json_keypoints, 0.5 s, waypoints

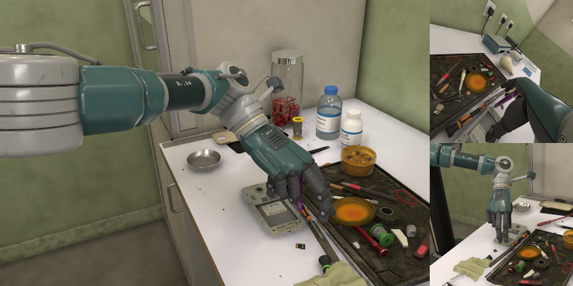R 661 -336 55, 11 -14 -98, 36 -92 17, 96, tips 15 -12 123, 24 105 124, 6 103 126, -10 40 66, -21 39 59. Camera 398 -757 447, 26 83 -49, 94 -33 -8
{"arm": {"points": [647.4, -320.1, 172.8, 640.3, -283.2, 44.9, 681.8, -389.7, 64.5], "thumb": [14.8, -11.7, 123.2], "index": [23.6, 104.7, 124.4], "middle": [5.6, 103.4, 125.7], "ring": [-9.9, 40.4, 65.8], "little": [-21.2, 39.3, 59.1]}}

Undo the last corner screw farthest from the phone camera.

{"arm": {"points": [649.0, -321.1, 166.9, 647.3, -293.3, 41.6, 679.7, -377.4, 55.7], "thumb": [14.8, 3.4, 124.7], "index": [23.7, 85.2, 125.2], "middle": [6.3, 88.9, 125.4], "ring": [-9.9, 40.4, 65.7], "little": [-21.7, 39.1, 59.0]}}
